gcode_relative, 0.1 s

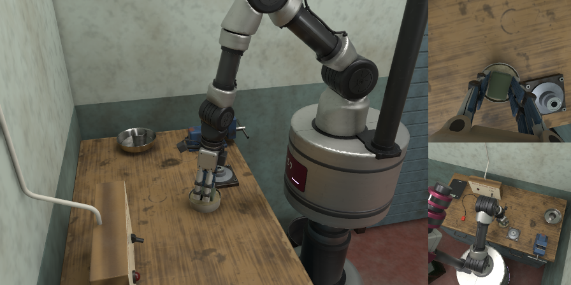R 443 -6 55, 13 -6 -99, -43 -90 -1, 50. Camera 619 898 754, -19 -84 -50, -97 22 0

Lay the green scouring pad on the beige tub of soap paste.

G91 G1 X0.0 Y0.0 Z4.0
